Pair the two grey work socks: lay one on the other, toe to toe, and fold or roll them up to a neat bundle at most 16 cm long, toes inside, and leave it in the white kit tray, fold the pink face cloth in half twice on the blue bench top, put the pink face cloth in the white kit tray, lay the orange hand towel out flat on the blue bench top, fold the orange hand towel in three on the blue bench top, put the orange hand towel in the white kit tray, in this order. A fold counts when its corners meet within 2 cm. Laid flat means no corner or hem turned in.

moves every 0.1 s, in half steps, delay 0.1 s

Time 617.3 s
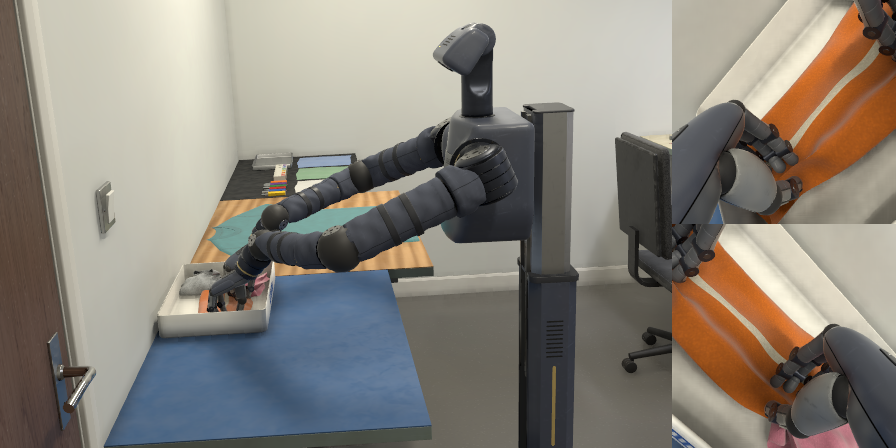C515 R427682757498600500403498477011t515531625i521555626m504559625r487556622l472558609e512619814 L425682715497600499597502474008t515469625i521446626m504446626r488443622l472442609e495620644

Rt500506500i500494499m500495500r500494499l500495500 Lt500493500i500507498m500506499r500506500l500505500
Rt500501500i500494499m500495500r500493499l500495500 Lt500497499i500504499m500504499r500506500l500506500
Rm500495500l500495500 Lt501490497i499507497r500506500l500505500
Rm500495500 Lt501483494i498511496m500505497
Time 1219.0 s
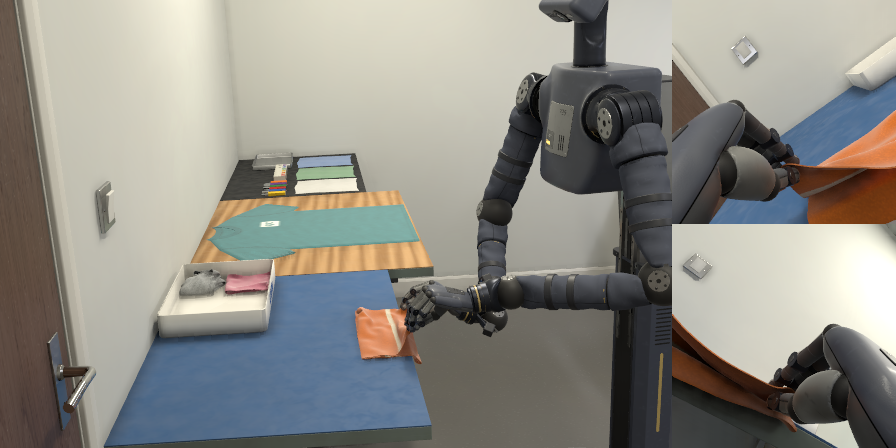C515 R534682718404528498472404500000t515538626i522551626m504549626r488547622l472549609e599641779 L532670662430571498571570501000t515460625i521448626m503451626r487453621l472451610e651639621

Rt502519493i499490497m501494497
Rt502519493i499489496
hold
Rt502519493
R499496502499500497500
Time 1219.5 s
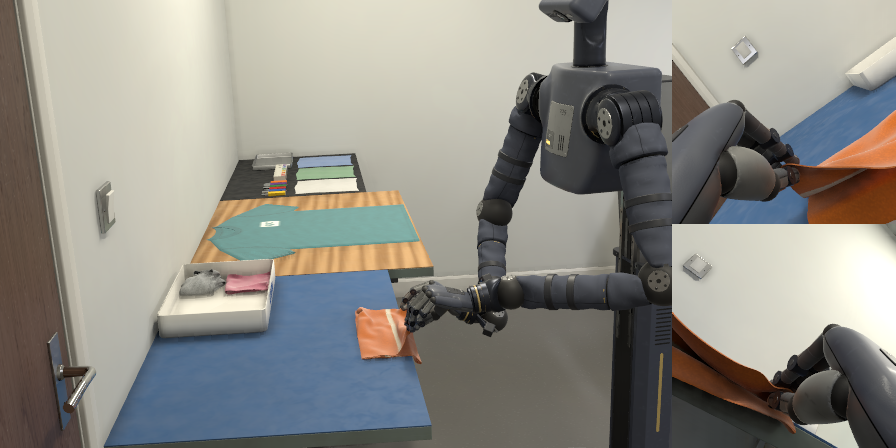C515 R534682718404528498472404500000t515539626i522550626m504548626r488547622l472549609e599641779 L532670662430571498571570501000t515460625i521448626m503451626r487453621l472451610e651639621

R496490502501500491500
R493482500501500482500
R491474499501500475500
R490468501501500470500
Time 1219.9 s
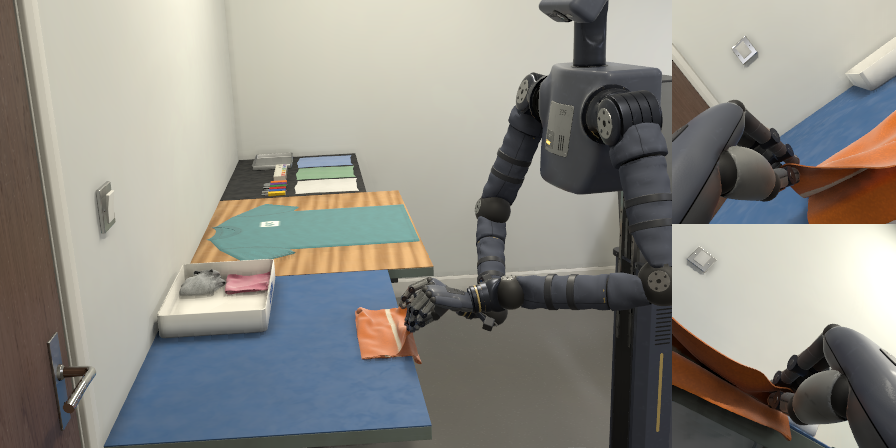C515 R533680719407537498463407499000t515539625i522550626m504548626r488547622l472549609e598640786 L532670662430571499571570501000t515460625i521448626m503451626r487453621l472451610e651639621

R487468502500500468500
R483468502500500468500e482480538
R481470501499498469500
R481476501501498470500
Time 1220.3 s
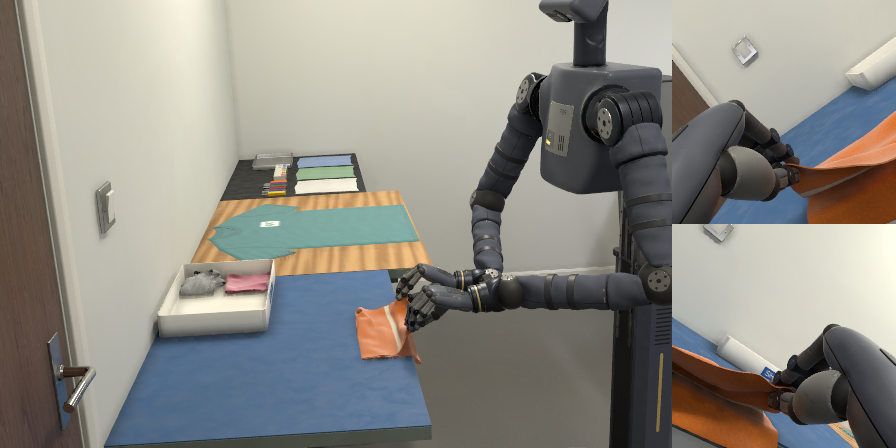C515 R530674719419558499442419499000t515539625i522550626m504548626r488547622l472549609e595636795 L532670662430571498571570501000t515460625i521448626m503451626r487453621l472451610e651638621

R486480501501500475500
R491484499500500484500
hold
hold
